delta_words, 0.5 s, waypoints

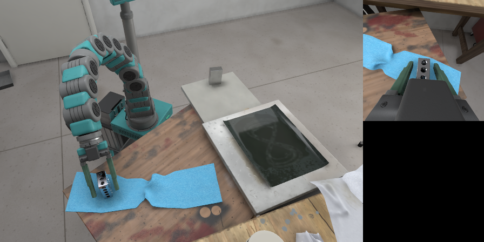R -234 687 350, 25 71 -66, -94 1 -34, 55. Camera 1508, -1 74 67, 100 1 0

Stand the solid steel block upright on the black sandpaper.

R left 9 up 48 away 34
